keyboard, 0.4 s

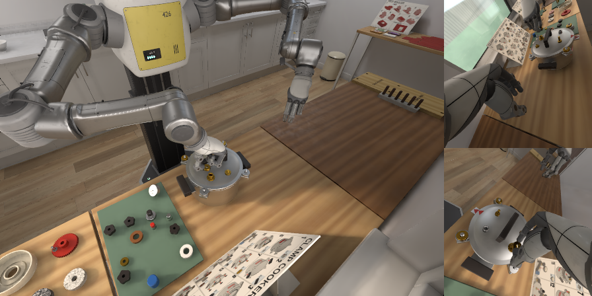R -40 514 424, -16 98 -9, 84 18 51, 7, tips 17 35 123, 18 68 124, 7 49 68, -11 47 60. L 268 471 655, 0 100 0, 30 0 96, 32, tips 15 -27 135, 26 -74 136, 7 -75 136, -11 -43 71. Base. Camera 703, 1 71 71, 100 -2 0

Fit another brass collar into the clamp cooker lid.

R> d92 f7 w19 k1 e1 j1 x7 thumb 1 6 -3 index 1 -6 -4 L> d1 x1
